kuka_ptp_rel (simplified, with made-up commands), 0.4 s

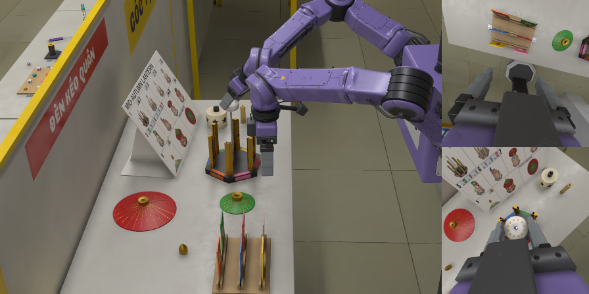R joints 123 38 52 96 -78 -87 121, 623 -271 249, 46 -37 -81, -62 -78 0, 51. L joints 144 25 38 90 -14 -90 62, 528 181 327, 0 0 -100, 0 -100 0, 94. Torso joints 815. Base. Camera 573 1544 1239, 4 -84 -54, -100 -2 -5

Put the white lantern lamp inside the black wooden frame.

R: PTP_REL {A1 -0.26, A2 -0.12, A3 -0.30, A4 0.08, A5 -0.45, A6 0.46, A7 0.24}
R: GRIP(44.7)
